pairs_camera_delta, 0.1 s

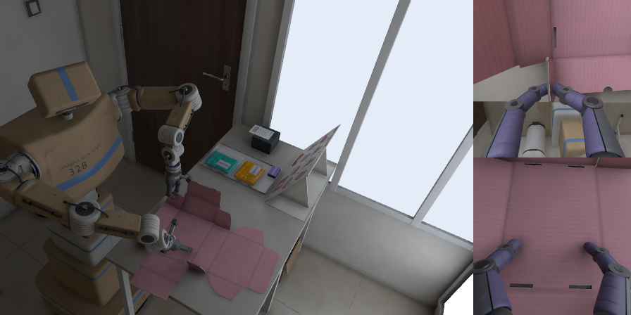R -234 341 1510, 15 26 95, 92 33 -23, 94, tips 0 -55 146, 0 55 146. L -267 162 1629, -8 79 60, -38 53 -75, 0, tips 0 6 145, 0 -6 146. Base. Camera 1297, 10 -74 -66

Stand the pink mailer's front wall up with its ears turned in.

R: position x=-1 y=+12 z=+10 rotation rx=-1.2 ry=+0.5 rz=-0.2 grip=+2 thumb thumb_x=+0 thumb_y=+0 thumb_z=+1 index index_x=+0 index_y=+3 index_z=+1 | L: position x=+14 y=+1 z=-11 rotation rx=+5.4 ry=+3.4 rz=-3.7 thumb thumb_x=+0 thumb_y=-28 thumb_z=-20 index index_x=+0 index_y=+42 index_z=-34 | base forward=+0 left=+0 turn_left=+0.0
